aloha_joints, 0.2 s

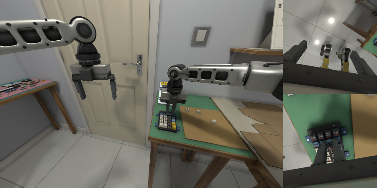R joints 107 29 -110 81 -73 82 62, 514 -149 38, 0 0 -100, -24 -97 0, 15. L joints 122 37 -101 91 115 -97 54, 447 164 172, 0 0 -100, 0 -100 0, 110. Torso joints 260. Base. Camera 131 0 354, 88 0 -48, 0 -100 0
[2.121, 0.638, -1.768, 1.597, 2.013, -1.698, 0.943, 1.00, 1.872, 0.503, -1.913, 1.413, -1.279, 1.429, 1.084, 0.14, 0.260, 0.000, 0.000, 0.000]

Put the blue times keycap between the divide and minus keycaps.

[2.121, 0.638, -1.768, 1.597, 2.013, -1.698, 0.943, 1.00, 1.863, 0.506, -1.917, 1.418, -1.286, 1.418, 1.087, 0.00, 0.260, 0.000, 0.000, 0.000]
